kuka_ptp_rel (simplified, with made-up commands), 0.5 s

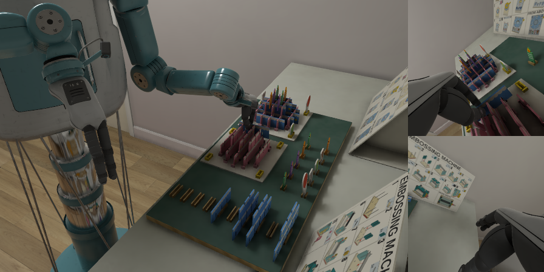R joints 93 12 -93 101 -127 87 -89, 473 19 330, 0 0 -100, 100 0 0, 96, tips 15 -12 123, 21 106 124, 4 106 125. L joints -8 6 28 109 -31 -102 91, 222 520 89, 4 9 -100, 54 -84 -6, 0, tips 16 -40 124, 16 -53 125, 7 -45 63. Torso joints 457. Base. Camera 1008 -53 710, -73 38 -56, 48 88 -3

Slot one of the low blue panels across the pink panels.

L: PTP_REL {A1 0.05, A2 -0.03, A3 0.00, A4 -0.36, A5 -0.01, A6 0.29, A7 0.16}
L: SET_thumb({thumb_x -0.8, thumb_y 5.8, thumb_z 2.0})
L: SET_index({index_x -1.0, index_y -6.0, index_z 2.7})
